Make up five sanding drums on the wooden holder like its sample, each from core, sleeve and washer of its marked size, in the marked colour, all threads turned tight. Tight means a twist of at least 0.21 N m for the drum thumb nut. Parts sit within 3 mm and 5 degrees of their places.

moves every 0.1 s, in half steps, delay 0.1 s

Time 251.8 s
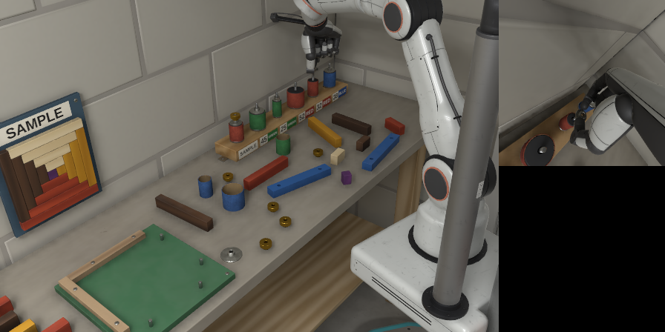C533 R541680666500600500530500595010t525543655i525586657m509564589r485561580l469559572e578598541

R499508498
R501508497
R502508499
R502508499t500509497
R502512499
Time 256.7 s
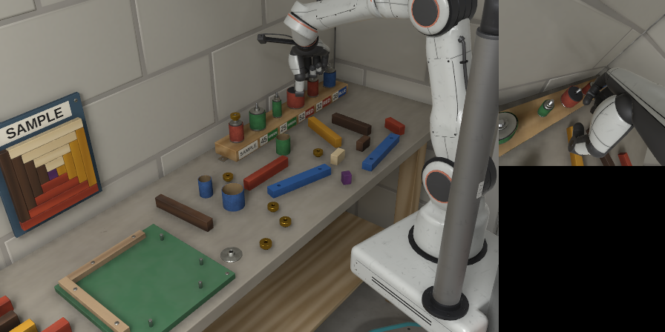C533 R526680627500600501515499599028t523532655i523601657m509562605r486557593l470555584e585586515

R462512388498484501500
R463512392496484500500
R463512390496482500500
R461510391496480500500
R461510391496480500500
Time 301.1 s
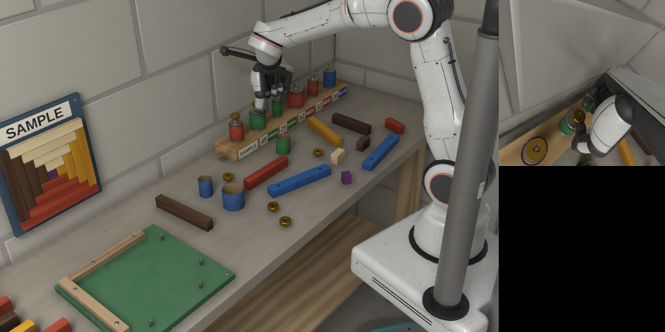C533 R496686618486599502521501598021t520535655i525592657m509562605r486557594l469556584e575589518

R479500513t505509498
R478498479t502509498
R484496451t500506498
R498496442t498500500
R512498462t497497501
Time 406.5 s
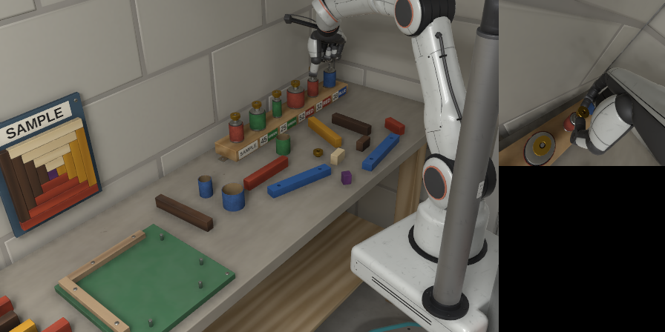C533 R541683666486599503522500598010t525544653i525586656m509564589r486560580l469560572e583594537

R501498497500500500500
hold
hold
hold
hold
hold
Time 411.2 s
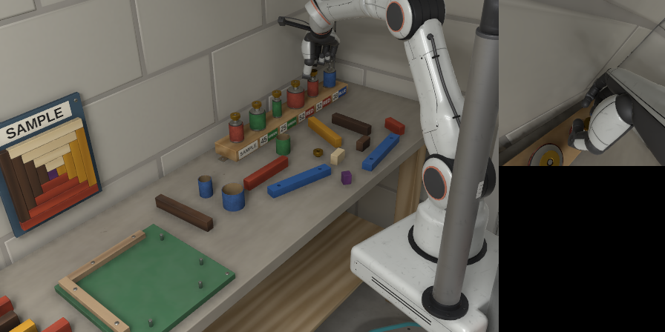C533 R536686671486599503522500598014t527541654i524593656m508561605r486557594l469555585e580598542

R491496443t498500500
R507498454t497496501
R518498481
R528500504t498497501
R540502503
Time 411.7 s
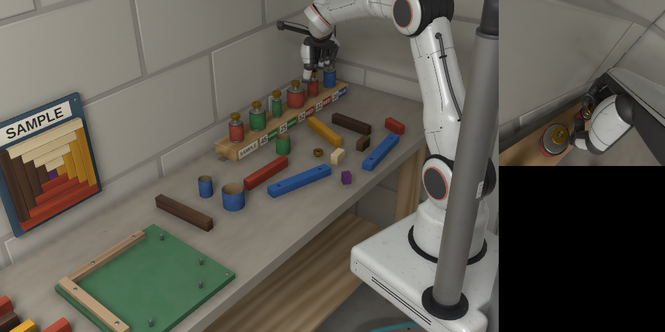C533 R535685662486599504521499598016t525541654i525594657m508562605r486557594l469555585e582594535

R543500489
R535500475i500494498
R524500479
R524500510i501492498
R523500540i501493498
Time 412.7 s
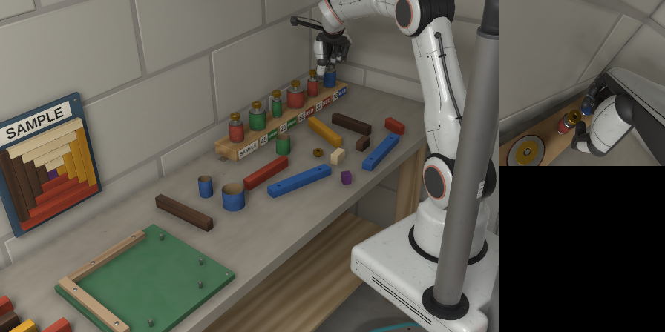C533 R545686669486599502521501598018t520538655i525592656m508562605r486557594l469555585e584596540

R460498508t507504499
R468498522t508508498
R477498518t506511498
R478498488t502510498
R480496458t500506499
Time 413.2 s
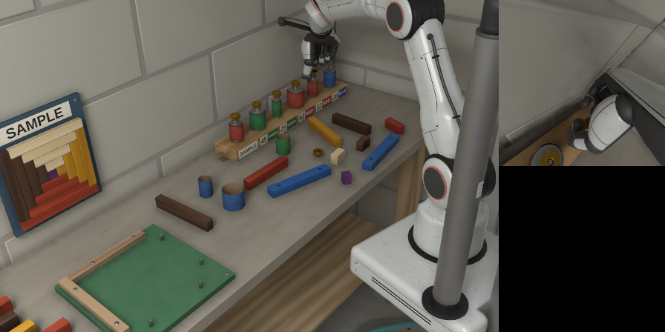C533 R536686671486599503522500598015t527542654i525593656m508562605r486557594l469555585e580598542

R491496443t498499500
R506496452t497496501
R518498481
R528500505
R540500503i499498500
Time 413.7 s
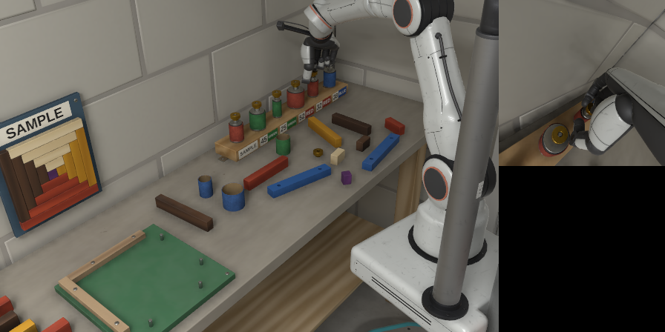C533 R536686662486599504521499598016t525541655i525595657m508562605r486557594l469555585e582594535

R543500489
R535502475i499494499
R522500480i500492498
R522500510i501491497
R523500540
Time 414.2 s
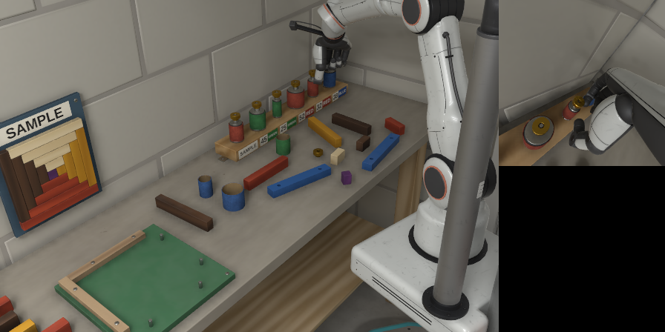C533 R544686660486599503522500598016t525540655i524594657m508561605r486557594l469555585e585592532

R512500554i500498499
R496498543i500502501
R483498511
R474496494
R464498498t505504500
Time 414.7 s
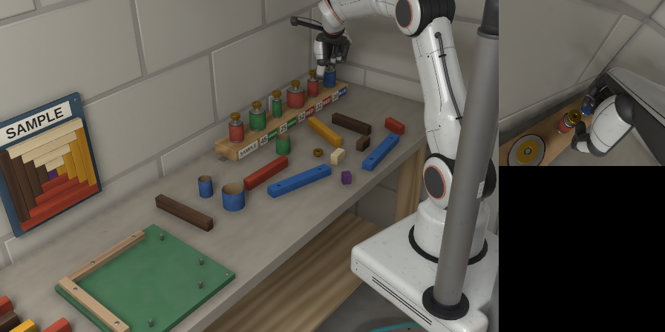C533 R545686669486599502521501598018t520537655i525592657m508562605r486557594l469555585e584596540

R462498503t506505499
R476498506t507508498
Rt506510498
Rt503509498
Rt501509498
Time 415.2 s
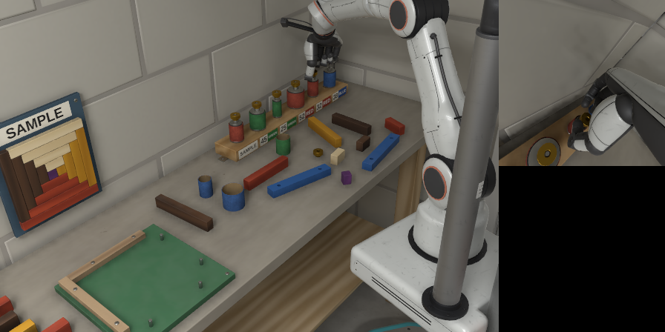C533 R538686669486599503522500598018t527538656i525593657m508562605r486557594l469555585e581597540

Rt499508497
R500498506t498508497
R495496519t497507497
R488496514
R480496484t496506498
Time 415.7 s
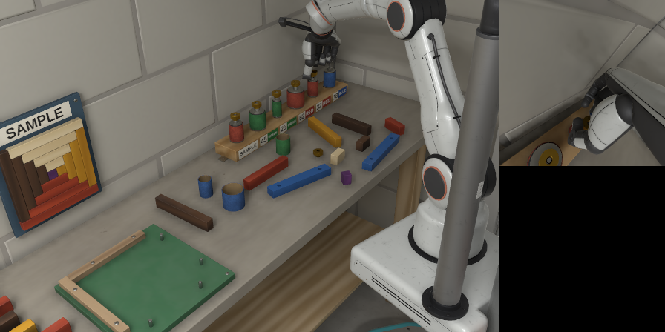C533 R536686671486599503522500598012t527544654i525593657m508562605r486557594l469555585e580598543

R481496456t497503499
R493496442t499497501
R507498456t500495502
R518500486t500495502
R528500505t500497501
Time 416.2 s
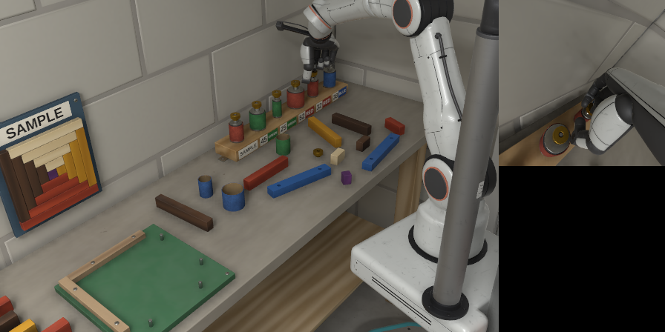C533 R535686662486599504521499598014t524543654i525594658m508562605r486557594l469555585e582594535

R542500502i499499499
R545500488
R534502473i499494498
R523500482i500493497
R523500514i501492497
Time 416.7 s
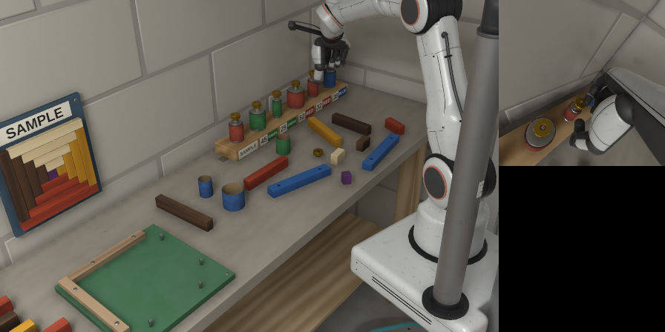C533 R543686660486599503521500598018t524540655i524597658m508562605r486557594l469555585e585592533

R522500543i500494498
R510500554i500499500
R494498542i500501501
R482496510
R473496492
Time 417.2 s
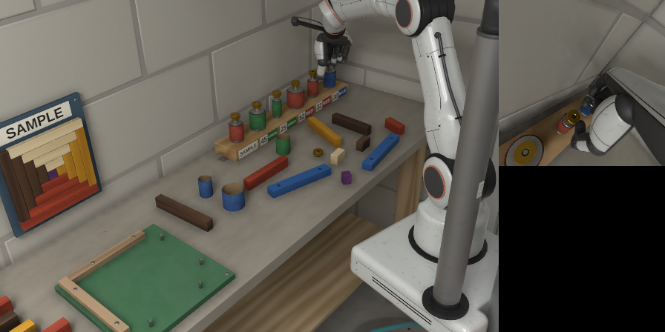C533 R545686670486599502521501598018t520538655i525592656m508561605r486557594l469555585e584596540

R462496497t505503500
R461498510t507504499
R469498524t509508499
R478498516t506511497
R478498483t502510497
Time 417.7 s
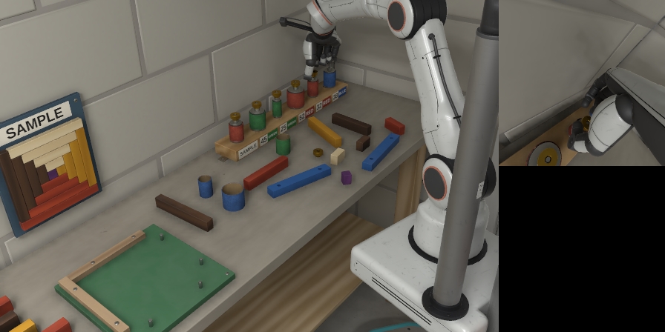C533 R537686671486599503521500598019t527537656i525593657m508561605r486557594l469555585e581598542

R479496455t500506498
R493496442t498499500
R509498455t497496501
R519498488
R529500507
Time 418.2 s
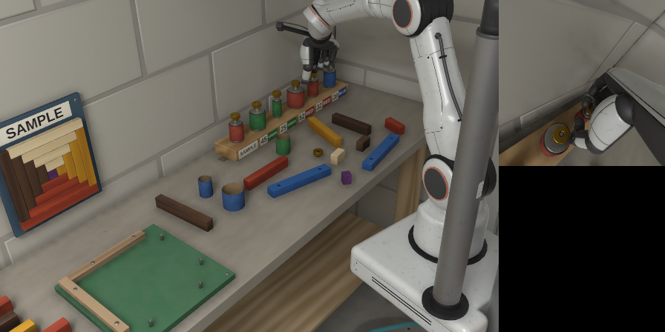C533 R535686661486599504521499598015t526542654i525594657m508562605r486557594l469555585e582594535

R542500502i499499499
R544500486t499500500
R534502473i499495498
R523500482i500493498
R523500514i501492497
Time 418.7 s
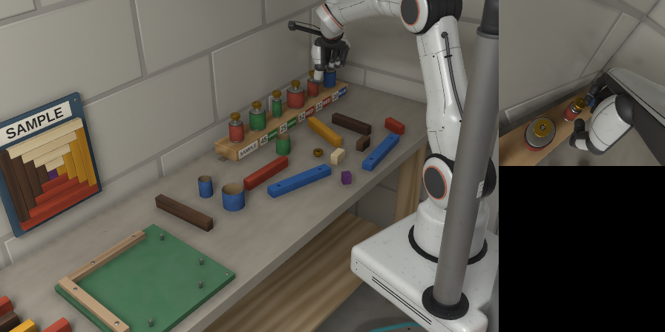C533 R543686660486599503521500598018t524540654i524597657m508562605r486557594l469555585e585592533

R522500543i500494498
R510500554i500499500
R493498540i500501501
R482496510
R473496492t503502500
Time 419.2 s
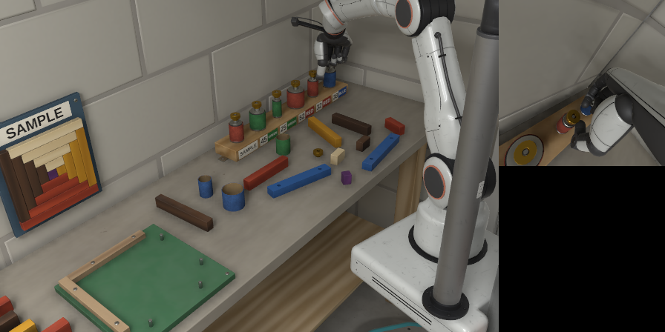C533 R545686669486599502521501598018t520538655i525592656m508561605r486557594l469555585e584596540

R462498497t506503500
R461498510
R469498524t508508499
R478498516t505510498
R478498483t502510498
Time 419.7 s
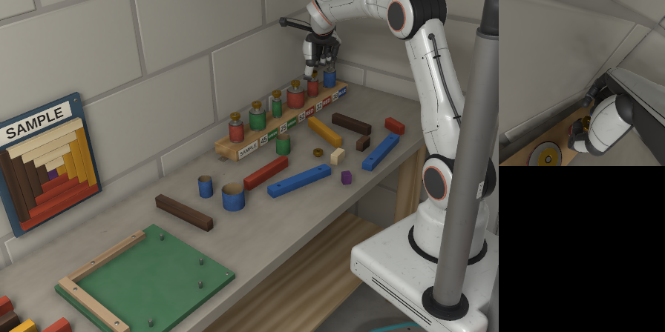C533 R537686671486599503521500598018t527537656i525593657m508561605r486557594l469555585e581598542

R481496456
R493496442t498499500
R507498456t497496500
R519498488
R521500509
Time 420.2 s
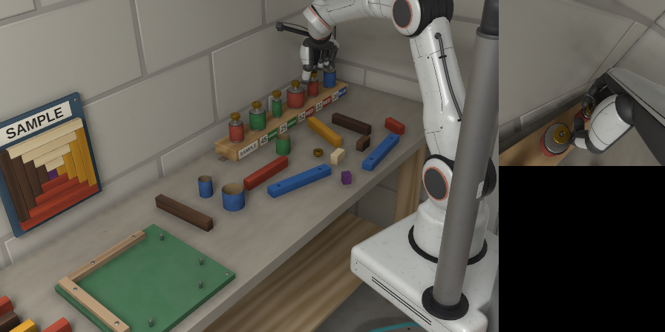C533 R535686662486599504521499598015t526542654i525594657m508562605r486557594l469555585e582594535

R518500507
Ri499499499
hold
hold
R523500493i499497499
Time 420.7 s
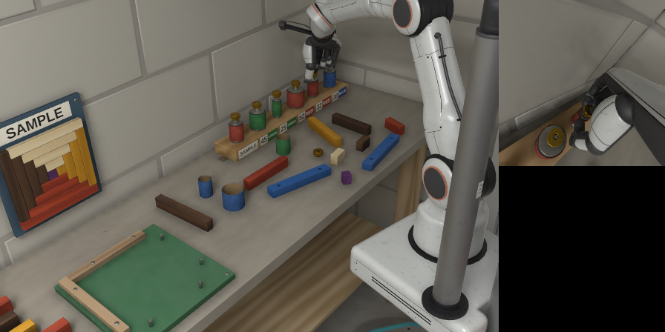C533 R537686663486599503521500598017t525540654i524595657m508562605r486557594l469555585e582594536

R538500486i499496499
R536500478i500493498
R524500475
R522500500i501491497
R524500531
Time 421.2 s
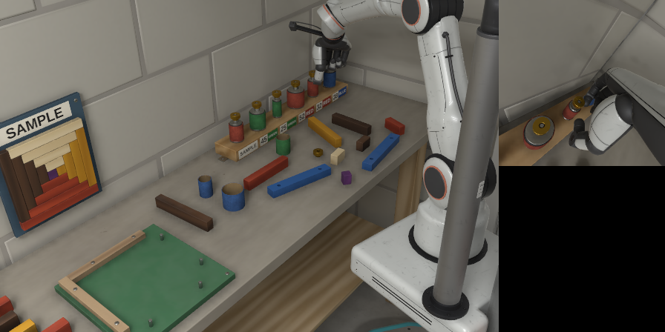C533 R544686660486599503522500598017t525540654i524595657m508561605r486557594l469555585e585592532

R515500552i500497499
R499498550i499501501
R486498523i499502501
R477498497i500502501
R465496493t504503500
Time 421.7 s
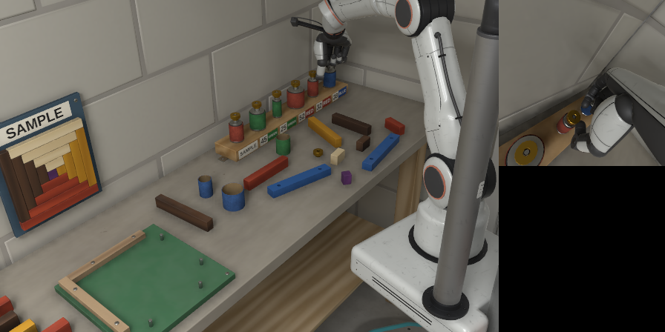C533 R545687669486599502521501598018t520538654i524592656m508561605r486557594l469555585e584596540

R458498504i500501500
R465498519t507507500
R476498525t507510499
R480498498t504511498
R478498464t501508498
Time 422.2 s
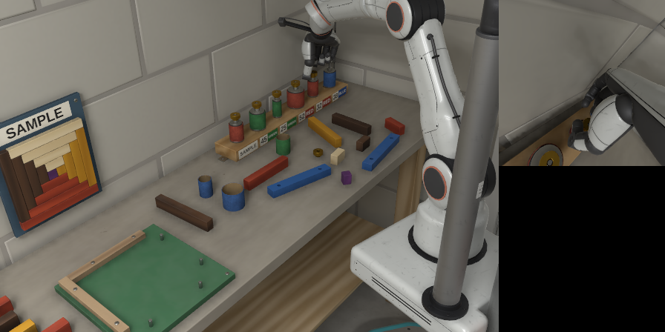C533 R536687672486599503522500598016t527540655i525593657m508562605r486557594l469555585e580598543

R488496444t498501499
R501496445t497497500
R514498472t497496501
R525498503
R537502506
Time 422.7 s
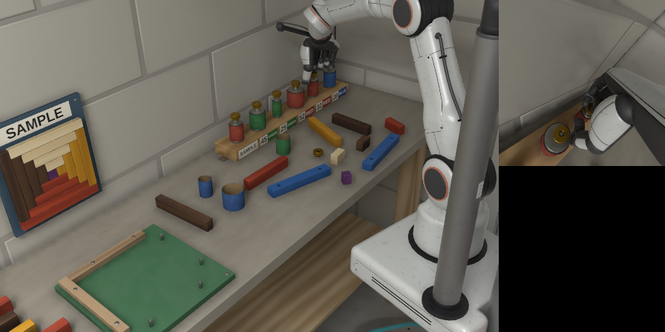C533 R535686662486599504521499598015t525541655i525594657m508562605r486557594l469555585e582594535

R545500494
R541500479t500499500i499496499
R534502473i499492498
R525498498i501491497
R524498531i501492497
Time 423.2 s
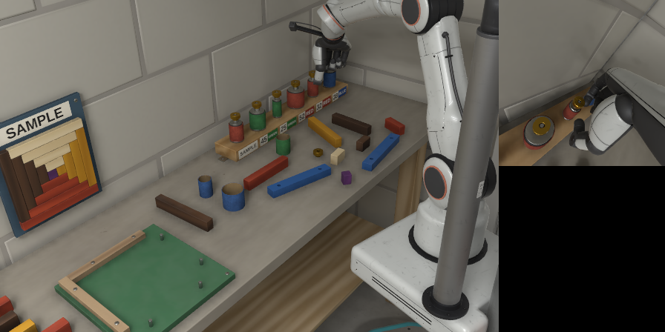C533 R544686660486599503521500598017t524540655i524595657m508561605r486557594l469555585e585592532

R515500552i500497499
R500500552i500501501
R486498523
R477496497
R466496492t504503500
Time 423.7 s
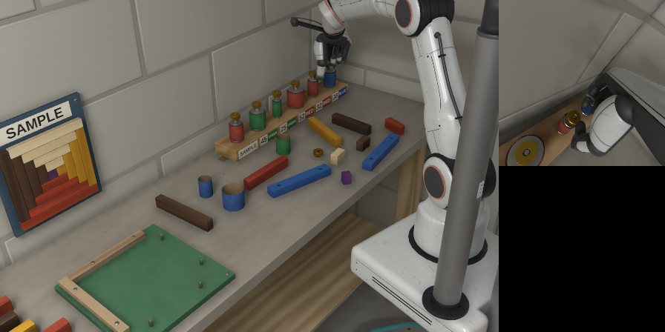C533 R545687669486599502521501598017t519539655i525592657m508562605r486557594l469555585e584596540

R458498503t507502500
R456498514
R458498520t513504500
R454500498t521507500
R448500474502502499500t526510500
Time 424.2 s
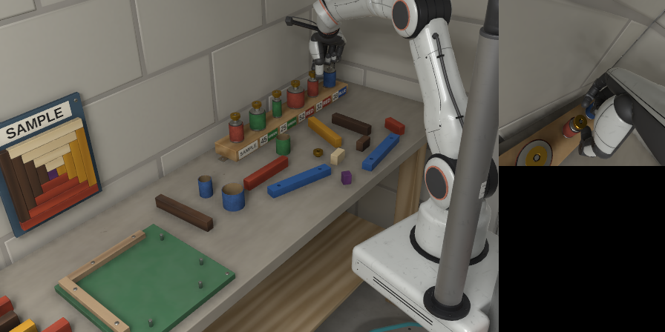C533 R541686671486599502520501598021t505535654i525592657m508562605r486557594l469555585e582597542

R462500477501494497500t530511499
R504500488498482496500t508506498
R529498492498472501500t495498500
R536494492500464500500t491496501
R527494493500460500500
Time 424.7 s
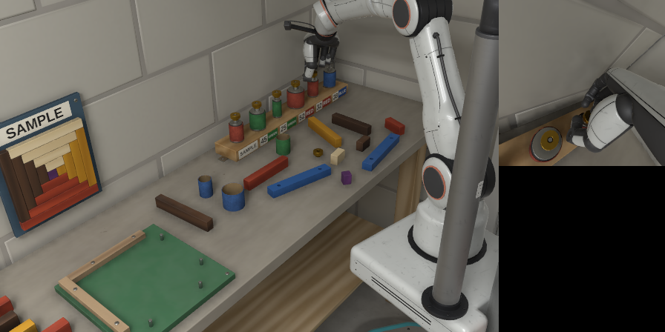C533 R537687666486599500503500600013t529543654i525592657m508562605r486557594l469555585e583596539

R512496497501458502500
R504496500501456502500
R503498501499454503500
R503498501499454503500
R500496500501460502500
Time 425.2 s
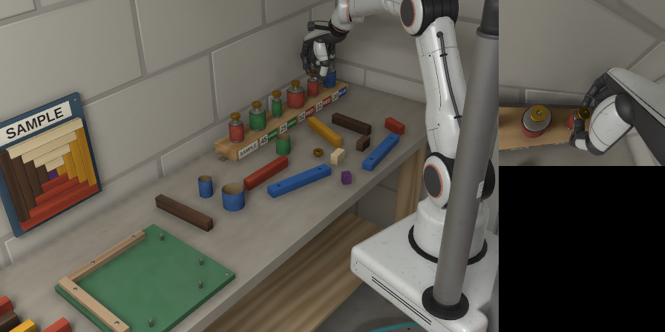C533 R540686666488599494461501592015t525540655i525592657m508562605r486557594l469555585e587597542

R502496499502474504500
R502496499500486504500
R504498498499496503500t499500500
R501498497
hold
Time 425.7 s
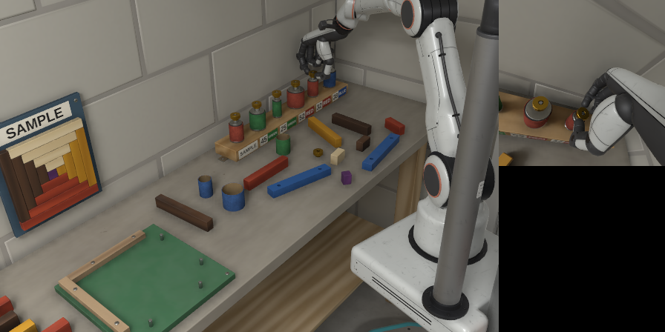C533 R540686666488599493446500584016t524540655i525592657m508562605r486557594l469555585e589599547

hold
R503500497t500504500i500496500
Rt500506500i500495500
R503500497i500495500
Rt501498500i501494500
Rt500498499i500498499
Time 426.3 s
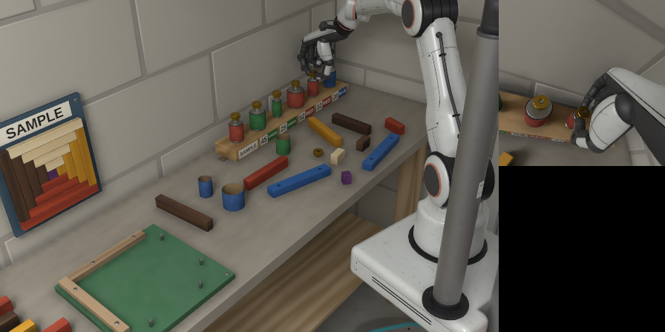C533 R540687666488599493446500584010t524544655i525589657m508561605r486557594l469555585e589599546

Rt501507496i501491495m500500498r500500498l501501498
Rt502517493i503484491m501500495r500500496l501501496
Rt502518493i503483491r500500496
Rt502513495i503487494m500500495r500500496l501501496
Rt502511496i502488495m500500495r500500496l501501496
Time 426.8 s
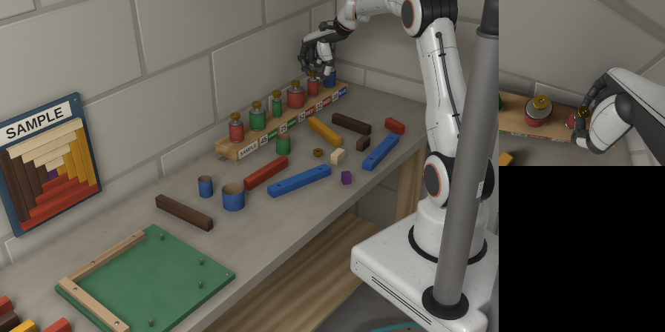C533 R540687666488599492446500584008t524545653i525586656m509561600r486557590l470556581e589599547

Rt502514495i502485494r500501496
R501494497t502515494i502484493m500500496r500501496l500501497
Rt503517493i504482491m500500496r500501496l500501497
Rt503520491i504480489m500500496r499501496l500501497
Rt503522490i504478488m500501496r499501496l500501497
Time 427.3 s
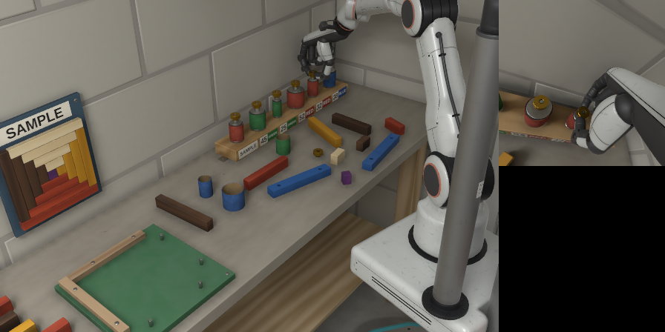C533 R540687666488599492446500584008t524545654i526586657m509562593r486558583l470558575e589599547

hold
R501496497500508500500m500502498r500502498l500501498
R503496497500520500500t504521490
R503496497500526500500
R503496497500528500500
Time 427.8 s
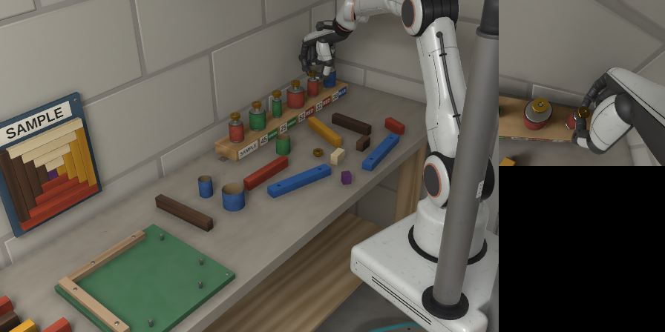C533 R540687666487599493454500589008t522545654i525586656m509564589r486560580l469559572e589598545

R503496497501530497500
R503496497501532497500
R506496498500528500500
R506496498500518500500
R506496498501512497500
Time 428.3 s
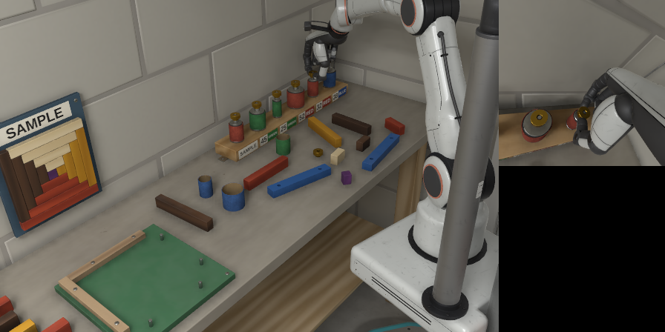C533 R540687665486599496477500597009t520545654i526587657m509564589r486560580l469559572e587595540

R502498499500496500500t509522490r499501499
hold
hold
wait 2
Rt506512495i502487494
Rt500501500i500498500
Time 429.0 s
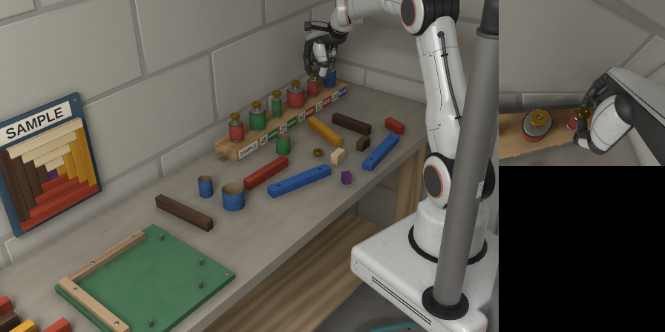C533 R540687665486599496476500597009t520545654i526586657m509564589r485561579l469560572e587596541

Rt500499500i500501500
Rt500499500i500501500
Rt501499499i500502499
Rt501498499i500502499
Rt500496500i499503499
Ri499503500
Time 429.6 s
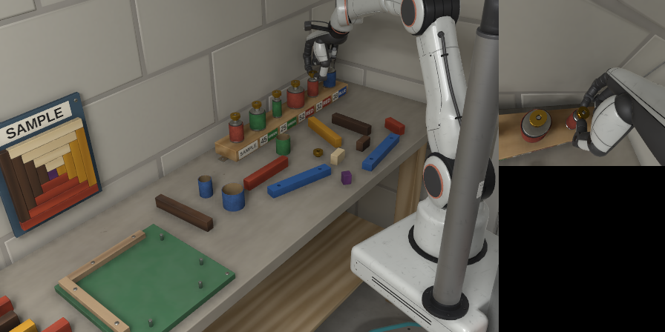C533 R540686666486599496476500597014t520541654i526590657m509564589r485561579l469560572e587596541

Rt501499500i499503500m500499503r500499502l500499502
Rt503501500m500499508r501498506l500498505
Rm500497510r501498505l501496506
Rt503501501m500499510r501498509l501498507
Rm500500508r500500506l500500505
